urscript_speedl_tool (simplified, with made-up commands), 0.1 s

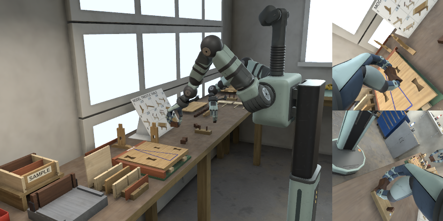R 305 541 1807, 0 100 -1, -16 -1 -99, 28, tips 13 19 104, 20 60 105, 5 60 105, -9 36 46. L 32 441 1434, -1 100 0, 86 1 -51, 36, tips 13 -15 104, 20 -63 105, 5 -63 105, -8 -36 47. Base. Camera 642, -1 25 97, 100 4 0

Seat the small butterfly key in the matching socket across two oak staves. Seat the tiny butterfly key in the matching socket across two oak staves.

right: speedl(in_tool([0.015, 0.005, -0.009, 0.00, 0.00, 0.00]), a=5)
right: rq_move(214)
right: set_thumb([0.000, 0.000, 0.000])
right: set_index([0.000, 0.000, 0.000])
right: set_middle([0.000, 0.000, 0.000])
right: set_ring([0.000, 0.000, 0.000])
left: speedl(in_tool([-0.002, 0.015, -0.007, 0.00, 0.00, 0.00]), a=5)
left: rq_move(187)
left: set_thumb([0.000, 0.000, 0.000])
left: set_index([0.000, 0.000, 0.000])
left: set_middle([0.000, 0.000, 0.000])
left: set_ring([0.000, 0.000, 0.000])
set_base([0.000, 0.000, 0.00])
